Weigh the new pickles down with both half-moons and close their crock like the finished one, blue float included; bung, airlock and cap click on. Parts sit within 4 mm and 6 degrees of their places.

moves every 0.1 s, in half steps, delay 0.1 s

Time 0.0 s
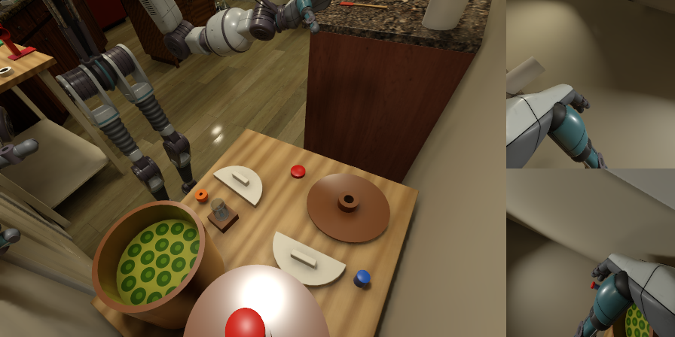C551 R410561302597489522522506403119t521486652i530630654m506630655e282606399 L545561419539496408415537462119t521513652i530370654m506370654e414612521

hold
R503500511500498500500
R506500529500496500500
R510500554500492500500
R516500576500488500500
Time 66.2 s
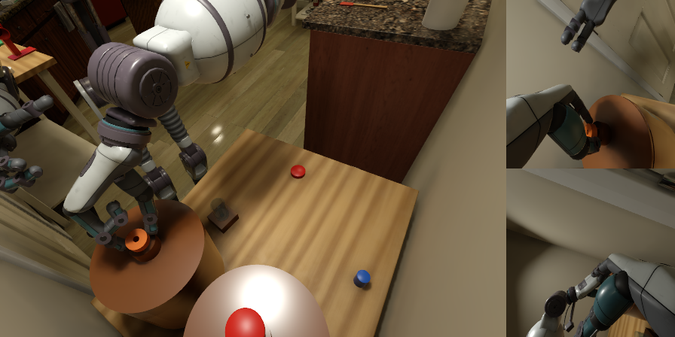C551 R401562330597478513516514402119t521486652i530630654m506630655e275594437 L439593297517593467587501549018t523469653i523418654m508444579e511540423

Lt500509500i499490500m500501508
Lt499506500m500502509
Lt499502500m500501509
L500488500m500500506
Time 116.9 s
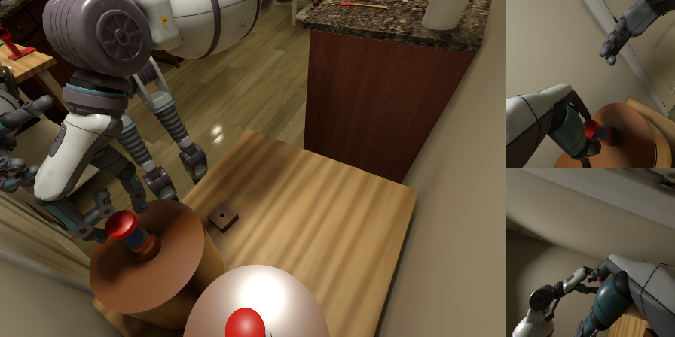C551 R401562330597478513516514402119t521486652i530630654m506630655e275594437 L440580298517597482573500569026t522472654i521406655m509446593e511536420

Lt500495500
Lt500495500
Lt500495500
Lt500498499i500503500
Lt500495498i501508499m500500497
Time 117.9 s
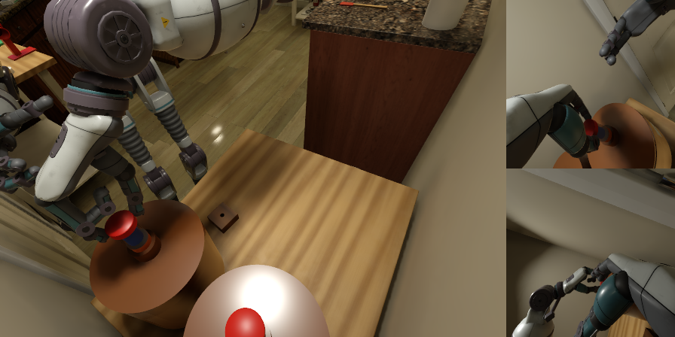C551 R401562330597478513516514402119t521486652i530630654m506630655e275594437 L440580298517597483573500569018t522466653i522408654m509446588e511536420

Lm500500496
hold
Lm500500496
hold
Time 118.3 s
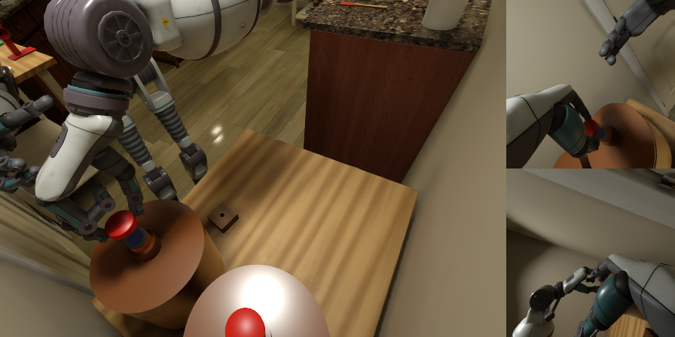C551 R401562330597478513516514402119t521486652i530630654m506630655e275594437 L440580298517597482573500569018t522466653i522408654m509446583e511536420

hold
L501498498m500499498
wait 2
L499498502
L497498505e503492502
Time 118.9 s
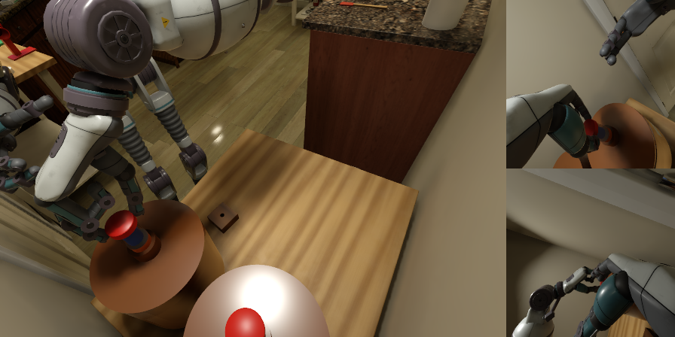C551 R401562330597478513516514402119t521486652i530630654m506630655e275594437 L440580298517597483573500569019t522466653i522408654m509445579e511536420

L494498506
L494498506
hold
L498498503
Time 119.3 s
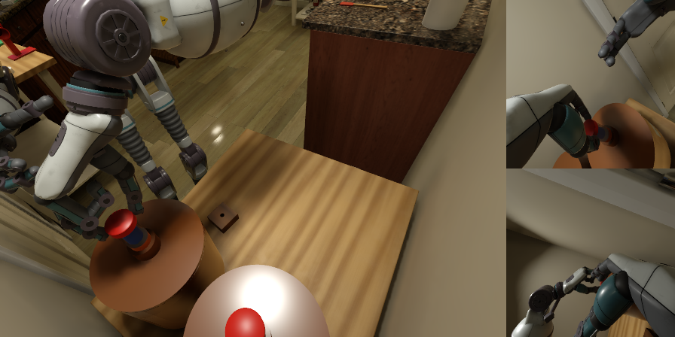C551 R401562330597478513516514402119t521486652i530630654m506630655e275594437 L440580299517597483573500569019t522466653i522408654m509445579e511535420

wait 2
L500498500t500492498i501509499m500499500
L502498497t500494499i501507499
L502494497t500495499i501506499
L501492498t500495499i501505499
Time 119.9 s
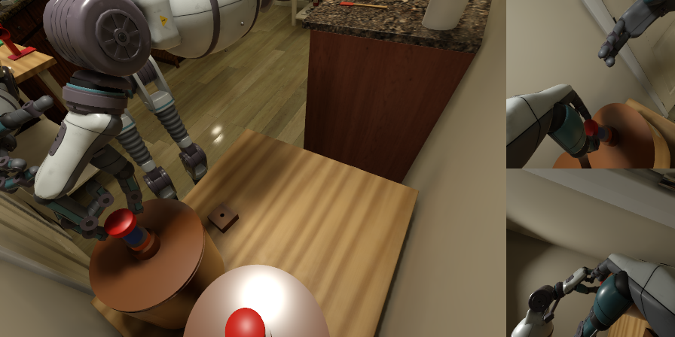C551 R401562330597478513516514402119t521486652i530630654m506630655e275594437 L440580299517597483573500569020t522466653i522408654m509444579e511535420

L500490500t499496499m500500501
L500488500i500504500m500500502
Lt499496499i500503500m500501503
Lm500501503
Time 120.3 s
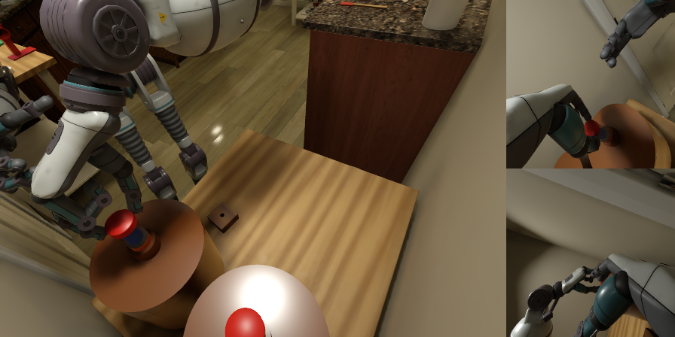C551 R401562330597478513516514402119t521486652i530630654m506630655e275594437 L440578298517597483573500569020t522467653i522408654m509444580e511535420

hold
Lm500500502
L500498500t500498500i500503500
Lt500499500i500501500m500500499
L500496500t500501500i500499500m500500499
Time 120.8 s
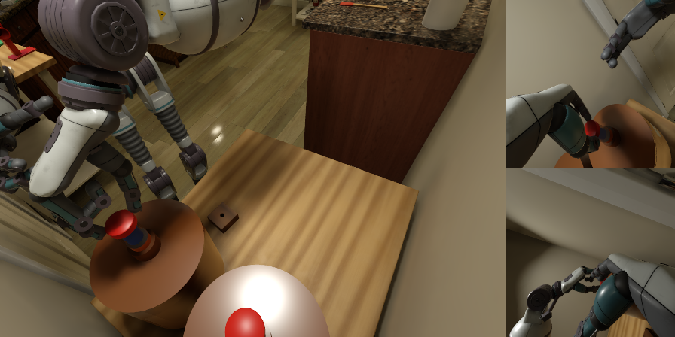C551 R401562330597478513516514402119t521486652i530630654m506630655e275594437 L440578299517597483573500569020t521467653i522408655m509445584e511535420

hold
L502496501t500501500i500499500
L502486501t500501500i500499500
L501470503t500504500i500499500m500500503
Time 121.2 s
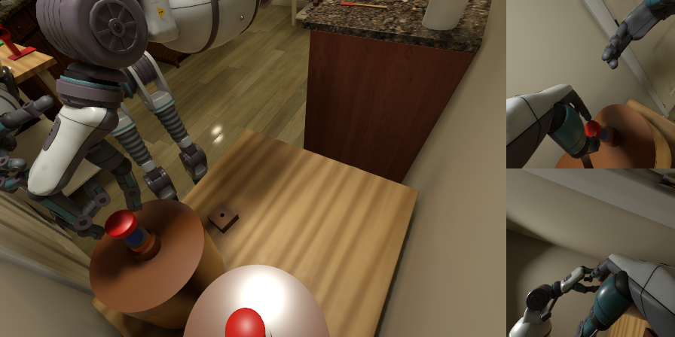C551 R401562330597478513516514402119t521486652i530630654m506630655e275594437 L440577299517597483573500569022t521468653i522406655m509445583e511534420

L497460512t500509500i500496500m500501505
L496460527t500512500i500492500m500500507
L493462547t500513500i500490500m500500506
L492462565t500513500i500489500m500500504
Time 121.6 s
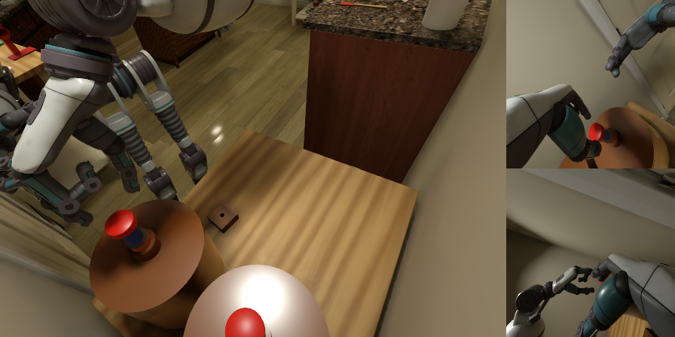C551 R401562330597478513516514402119t521486652i530630654m506630655e275594437 L439569302517597482573500569034t521478653i522400655m509446589e513531421

L492464574t500512500i499489500m500500503
L490466573i499494500e528482539
L492474558i500498500
L493480540i500501500
